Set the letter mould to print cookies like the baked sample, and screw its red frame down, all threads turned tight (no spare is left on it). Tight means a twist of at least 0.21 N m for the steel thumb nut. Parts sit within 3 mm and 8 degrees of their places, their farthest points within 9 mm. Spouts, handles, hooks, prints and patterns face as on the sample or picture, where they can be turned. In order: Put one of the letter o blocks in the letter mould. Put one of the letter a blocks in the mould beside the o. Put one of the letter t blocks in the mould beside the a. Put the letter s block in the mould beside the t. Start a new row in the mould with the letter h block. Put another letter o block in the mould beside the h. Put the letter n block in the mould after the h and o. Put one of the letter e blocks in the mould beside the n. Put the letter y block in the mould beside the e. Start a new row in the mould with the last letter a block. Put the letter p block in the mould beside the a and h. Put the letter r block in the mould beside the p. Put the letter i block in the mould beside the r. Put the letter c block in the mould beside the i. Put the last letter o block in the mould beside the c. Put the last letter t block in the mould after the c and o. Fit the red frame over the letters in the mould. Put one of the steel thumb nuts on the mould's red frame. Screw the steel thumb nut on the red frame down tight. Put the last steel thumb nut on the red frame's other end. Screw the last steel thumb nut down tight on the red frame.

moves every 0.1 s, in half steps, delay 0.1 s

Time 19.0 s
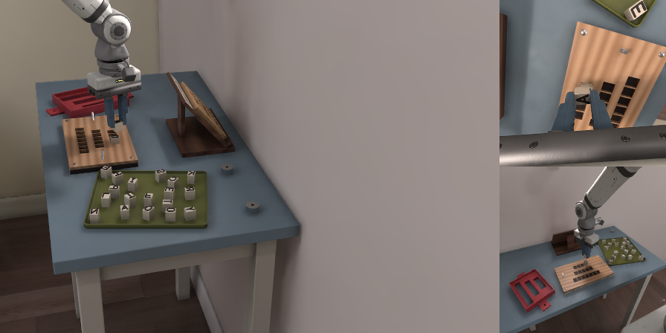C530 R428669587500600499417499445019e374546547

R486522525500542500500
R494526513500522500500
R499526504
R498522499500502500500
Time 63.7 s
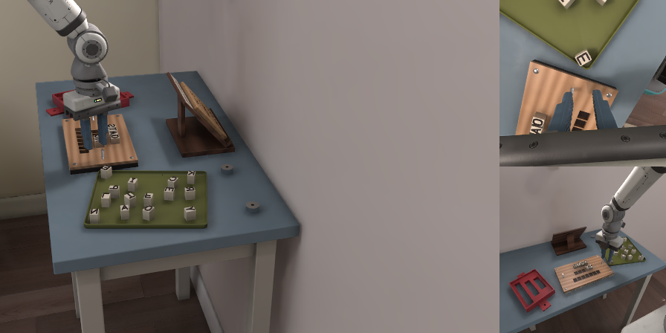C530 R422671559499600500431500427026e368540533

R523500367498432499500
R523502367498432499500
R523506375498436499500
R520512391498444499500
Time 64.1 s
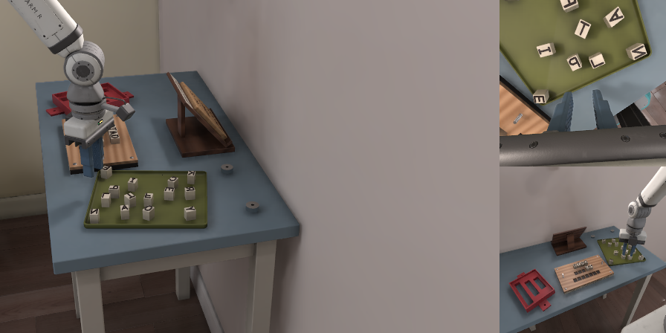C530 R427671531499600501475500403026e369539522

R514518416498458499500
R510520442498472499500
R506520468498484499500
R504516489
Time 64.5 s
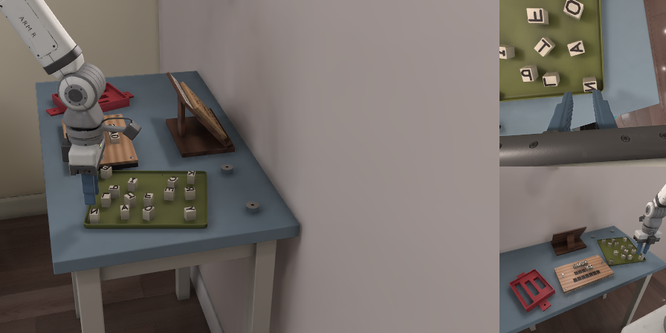C530 R430674512499600501507501400026e374541515

hold
R500504500
hold
R500500500
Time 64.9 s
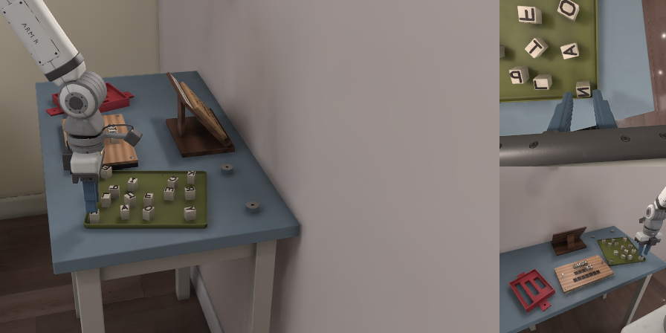C530 R430676511499600500509500400026e376542515

hold
R500502500
R500512500
R500518500
R500520500
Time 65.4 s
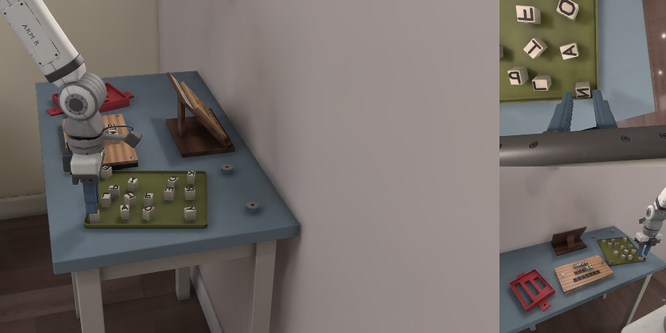C530 R430677511499600500509500400026e377543515

R500518500
R500514500
R501508498
hold
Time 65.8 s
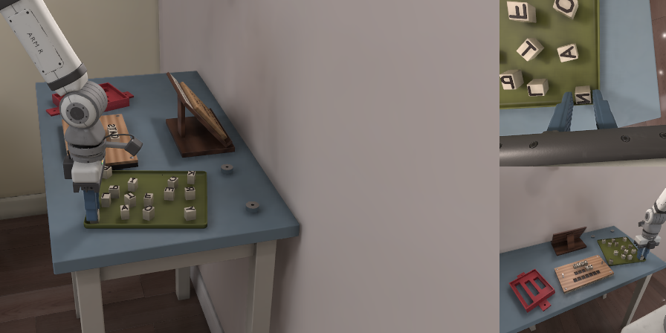C530 R430681511499600500509500400026e380544514

R500500500
R500500500500500500486
hold
R500500500
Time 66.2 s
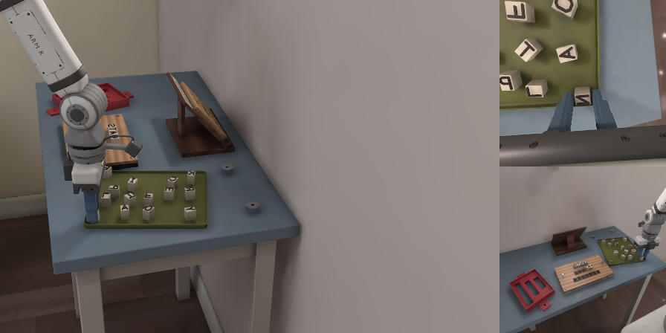C530 R430682511499600500509500400021e380544514

hold
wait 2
R500490500500500500490
R500480500
R499468504
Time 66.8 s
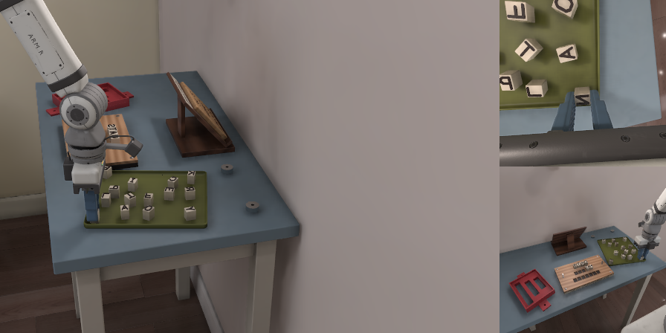C530 R430681511499600500509500400019e380544514

R497460510500504500500
R494456532500516500500
R490458558500528500500
R483470587500540500500
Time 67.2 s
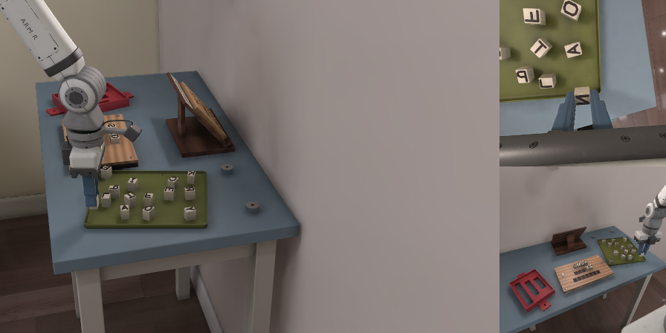C530 R430674512499600500507500400019e373541516

R479482611500552500500
R477492627502560501500
R477498633502564501500
R477500633502564501500
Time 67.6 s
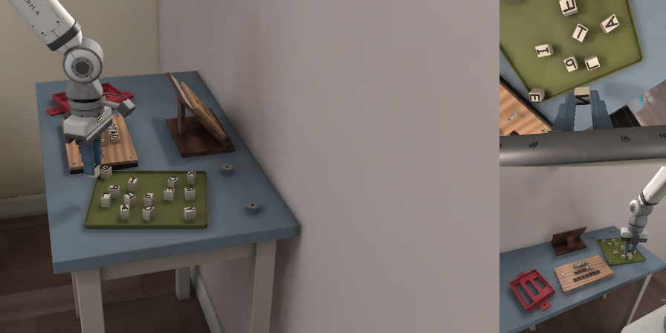C530 R426668536500600499469499405019e367539524

R476500635502564501500
R474500634502566501500
R475502633502564501500
R477504625502560501500
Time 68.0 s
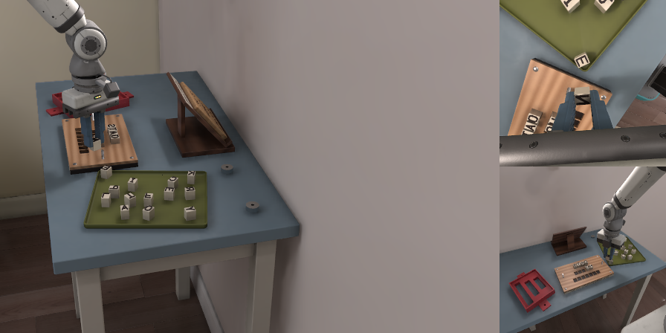C530 R420668564499600499428499430019e366540535

R481508614502554501500
R485516588502542501500
R489524560502528501500
R495528530503516499500
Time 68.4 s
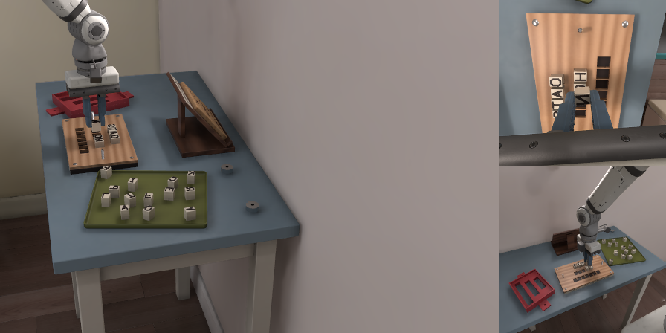C530 R416670587499600499407499462019e368543546

R499528510
R499522502
R500514500
R500508500
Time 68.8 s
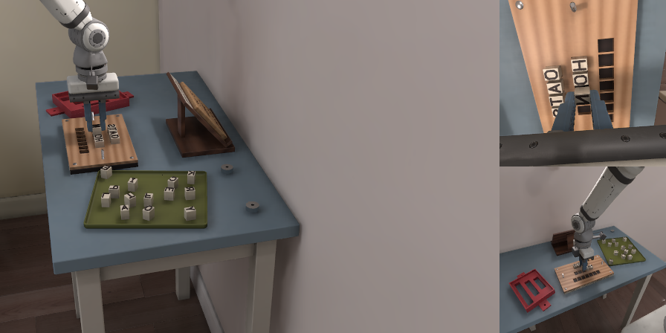C530 R415675591500600500405500469019e371546551

hold
hold
hold
R501500498
R501504498
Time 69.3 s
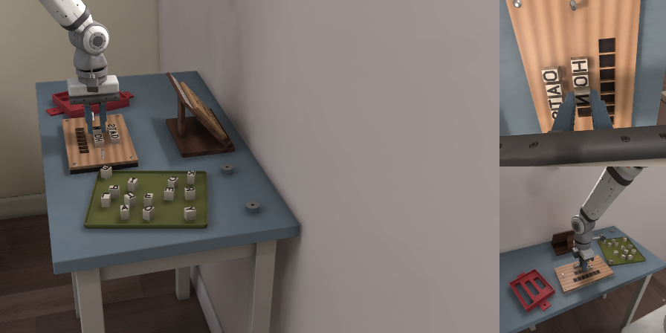C530 R415677591500600500405500469019e371546551

R501508498498502499500
R500510500
R502510501500500500500
R500508500
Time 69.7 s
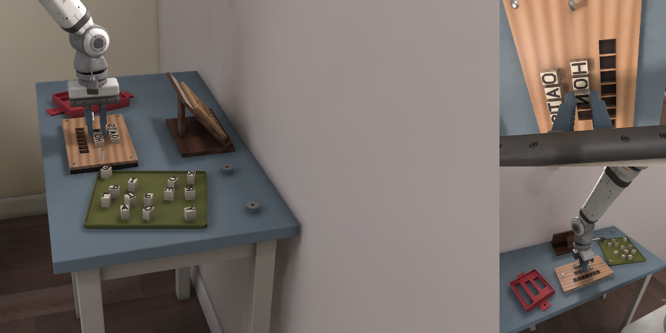C530 R415679591500600499405500470019e372547552

R500506500
hold
hold
R500500500500500500510
R500500500500500500507
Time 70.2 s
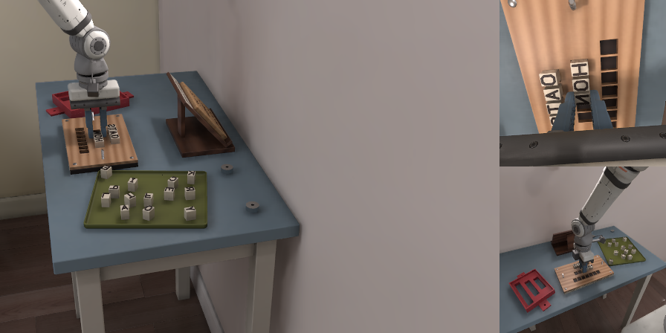C530 R416680591500600499405500470019e373548553

hold
hold
R500498500
R500492500
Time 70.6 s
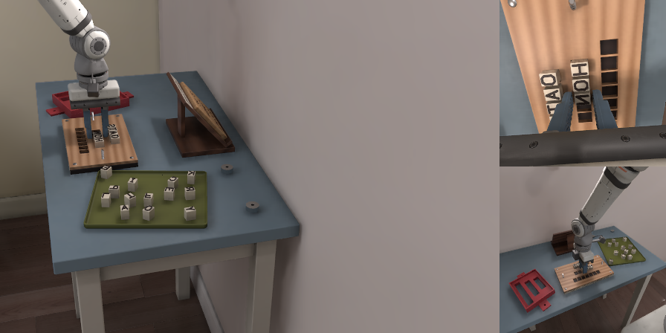C530 R416680591500600499405500470026e373548553

R501484498
R501474496500498500500
R504466489500492500500
R511466466500478500500
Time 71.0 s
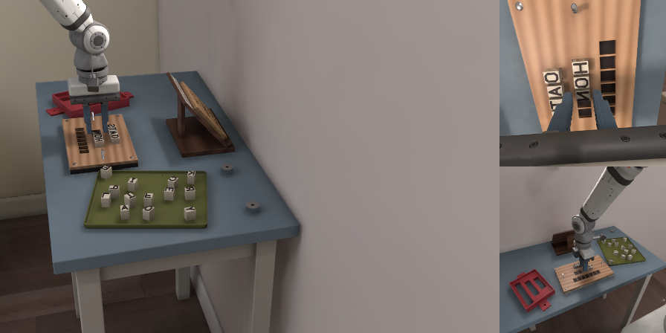C530 R416676590500600499405500468026e371546551

R519472439500460500500
R530484405499438502500
R537494382500422500500
R538506380500420500500
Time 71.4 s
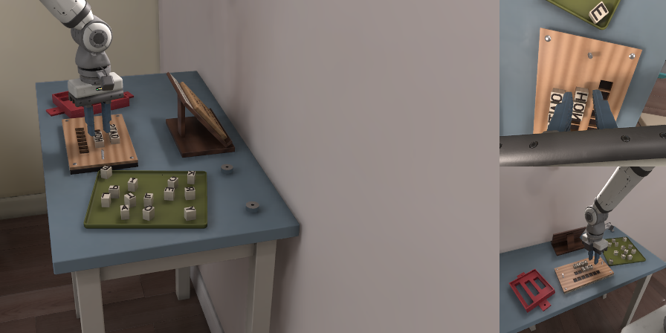C530 R421671575499600500422499437026e369543543

R534514393498430499500
R524520424498448499500
R515520452498468499500
R507516477498484499500
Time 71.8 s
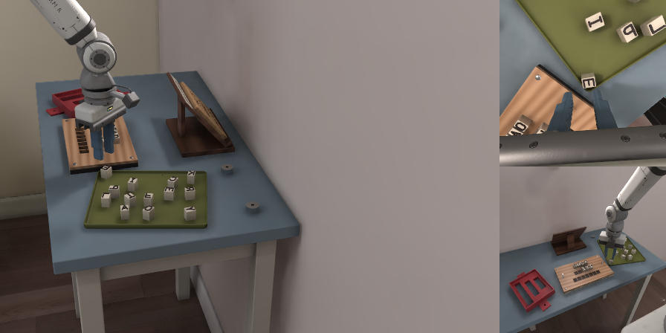C530 R427674555499600500457500410026e373542534

R504512493
hold
R499502502
hold
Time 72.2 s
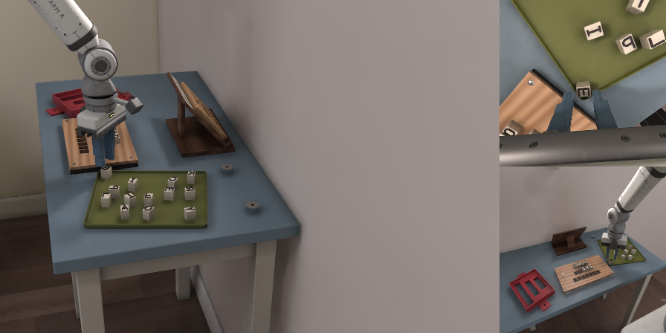C530 R428676553499600499461499408026e375543533

hold
R499508497500498500500
R497516497
R499522497500498500500
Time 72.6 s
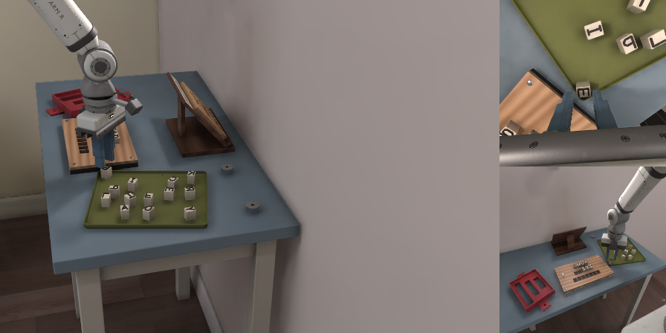C530 R428677553499600499462499407026e375543534

R500522500
R498518499
R498512499
hold
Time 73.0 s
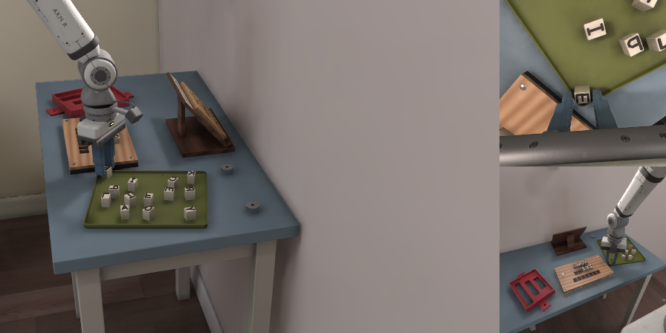C530 R427681553499600499463499407026e379545535

hold
R500500500500500500486
hold
hold
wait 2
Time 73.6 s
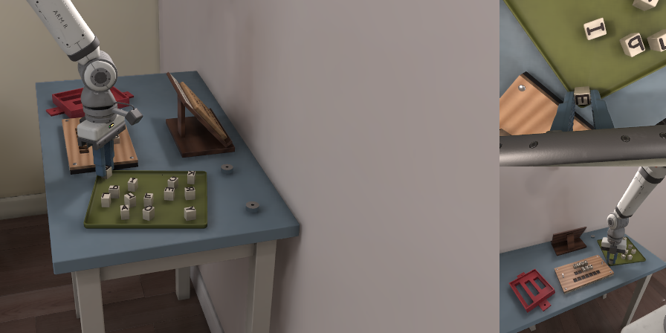C530 R427682553499600499463499407020e379545535

hold
hold
R500498500500500500490
hold
hold
R500500500
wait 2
R500492500
R500480500
R499468502500502500500
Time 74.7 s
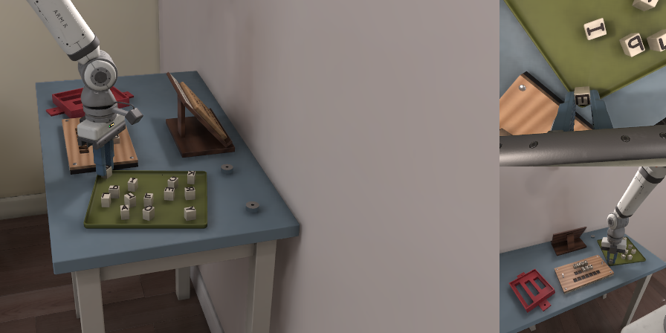C530 R427681553499600499463499407019e379545535

R498460508500506500500
R492456527500514500500
R483458547500526500500
R478470571500540500500
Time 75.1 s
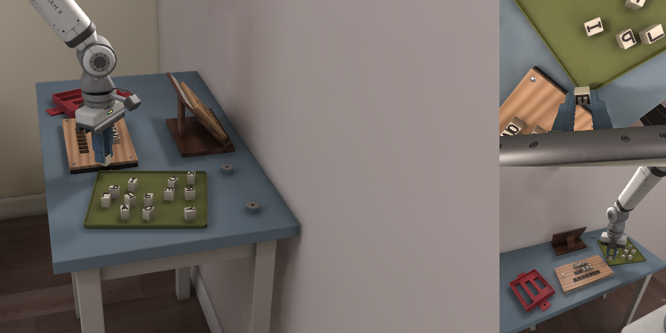C530 R427673556500600499458499409019e373542534

R472482590502552501500
R467492603502560501500
R466498607502562501500
R467502603500560500500
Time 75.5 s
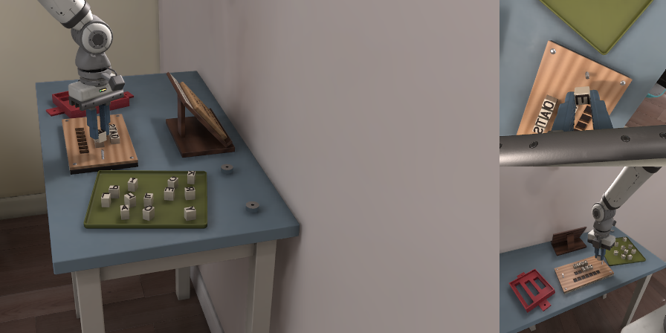C530 R421669573500600499429499430019e368541540

R473508592500554500500
R478516571502540501500
R485522548502528501500
R493526523502516501500
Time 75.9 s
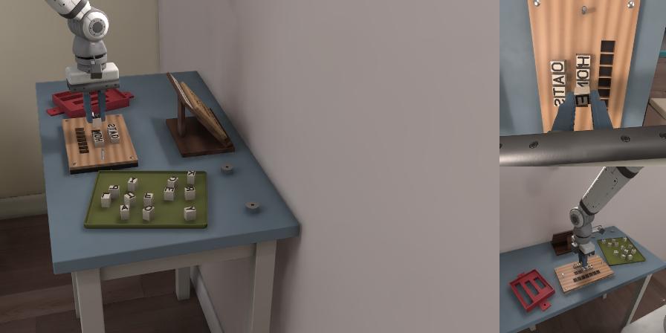C530 R415670593500600499408499462019e368544549

R498528508
R500522500
R500516500
hold
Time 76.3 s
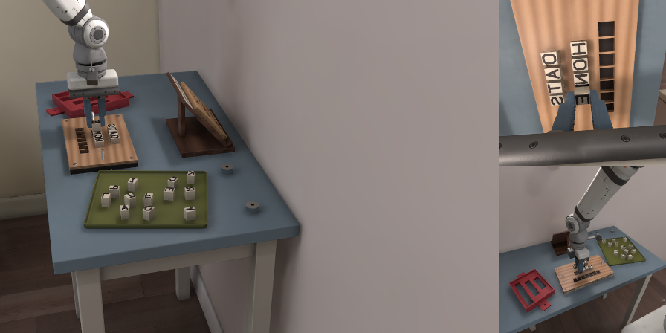C530 R414675596499600499405499468019e370547553

hold
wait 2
R500500500
R500502500500502500500
R501506498
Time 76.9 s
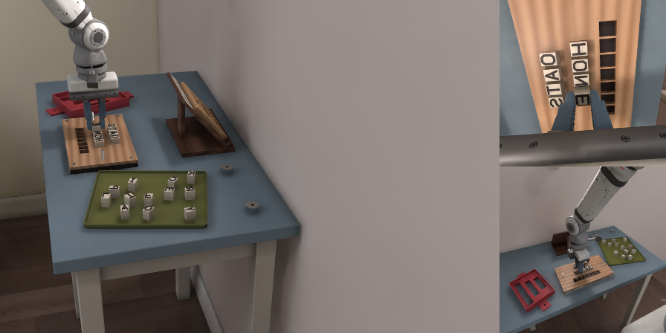C530 R414677596499600499405499468019e371547554

R501510498
R500510500
R500510500
R500508500
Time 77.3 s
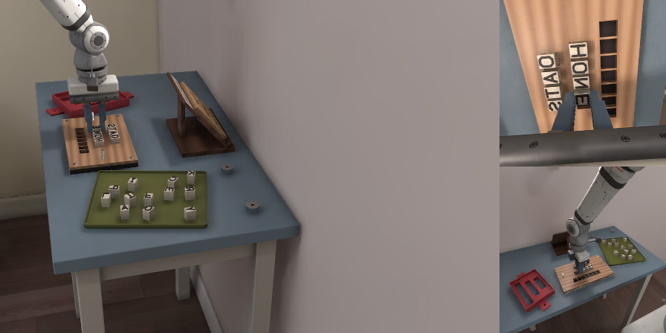C530 R414679596499600499405499469019e372548554

R500506500
hold
hold
hold
R500498500500500500510
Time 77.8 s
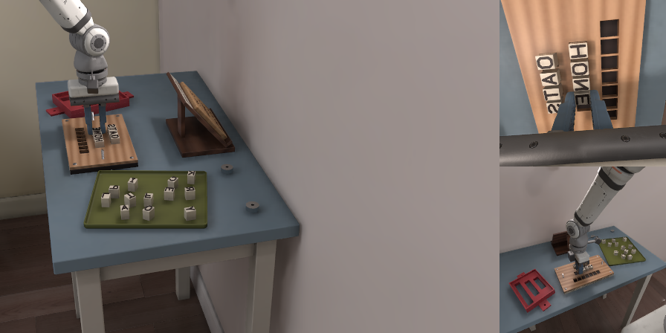C530 R414680596499600499405499469019e372548555

R500498500500500500507
hold
hold
R500496500
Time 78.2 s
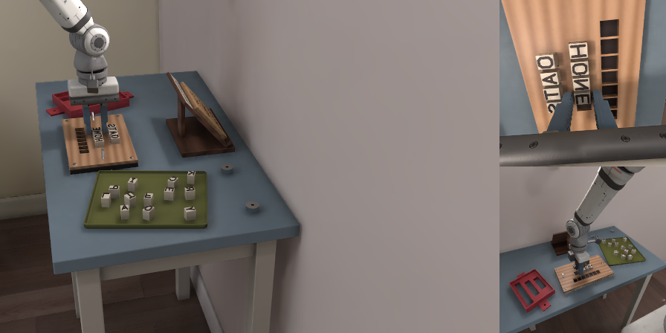C530 R414680596499600499405499469026e372548555

R498488499
R501478498
R501470496
R511468485
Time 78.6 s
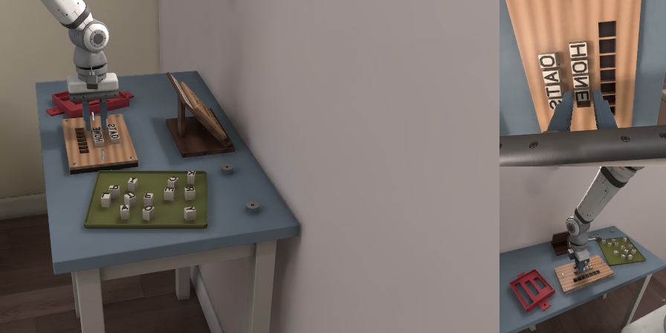C530 R414676595499600499405499469026e371547554

R525468468
R543478444500498500500
R560488424
R571496409500498500500
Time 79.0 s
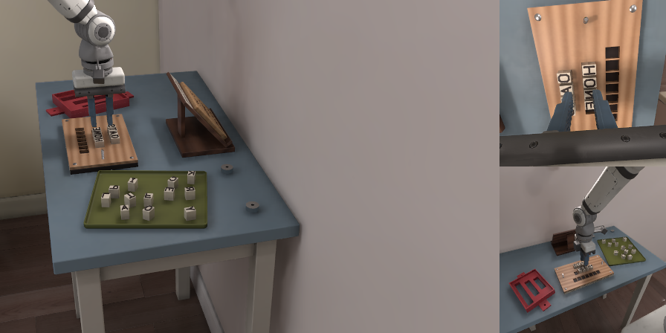C530 R421671587499600500405499468026e370545548

R577500403
R578500399498496499500
R579500397
R581500398
